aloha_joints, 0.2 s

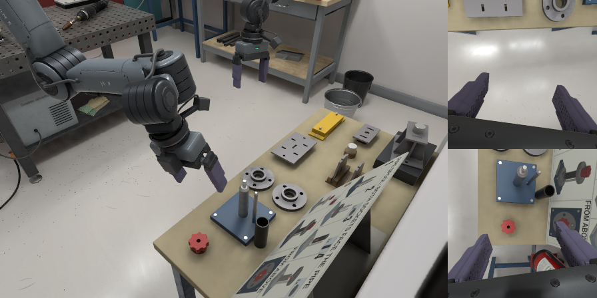R joints 11 -7 -18 93 82 -99 12, 467 -118 242, 16 28 -95, 95 23 23, 94. L joints -2 71 -36 127 -60 -34 -73, 259 301 230, 9 -13 -99, -23 -97 11, 94. Torso joints 678. Base. Camera 807 -398 689, -53 55 -64, 73 68 -1
[-0.030, 1.233, -0.627, 2.215, -1.052, -0.594, -1.266, 1.00, 0.191, -0.126, -0.308, 1.616, 1.436, -1.730, 0.211, 1.00, 0.678, 0.000, 0.000, 0.000]

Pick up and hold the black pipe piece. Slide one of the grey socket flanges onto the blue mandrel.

[-0.031, 1.208, -0.634, 2.206, -1.035, -0.628, -1.279, 0.66, 0.176, -0.130, -0.322, 1.628, 1.356, -1.689, 0.222, 0.57, 0.678, 0.000, 0.000, 0.000]
